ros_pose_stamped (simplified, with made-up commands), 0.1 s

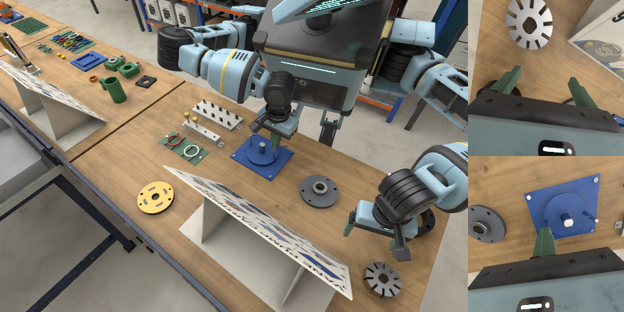R 387 -16 908, 1 0 -100, -21 -98 0, 0. L 559 296 880, 1 1 -100, 9 -100 -1, 95. Base. Camera 907 148 1522, -54 -33 -77, -45 89 -7
right_pose: {position: {x: 0.3868, y: -0.0159, z: 0.9083}, orientation: {x: 0.994, y: -0.106, z: 0.003, w: 0.000}}
right_gripper: {position: 0.0000}
left_pose: {position: {x: 0.5589, y: 0.2964, z: 0.8795}, orientation: {x: -0.999, y: -0.047, z: -0.004, w: 0.003}}
left_gripper: {position: 0.0950}
base: {forward: 0.0000, left: 0.0000, turn_left: 0.000}

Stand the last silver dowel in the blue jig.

right_pose: {position: {x: 0.3865, y: -0.0178, z: 0.8966}, orientation: {x: 0.994, y: -0.106, z: 0.000, w: 0.004}}
left_pose: {position: {x: 0.5597, y: 0.2965, z: 0.8793}, orientation: {x: -0.999, y: -0.047, z: -0.003, w: 0.003}}
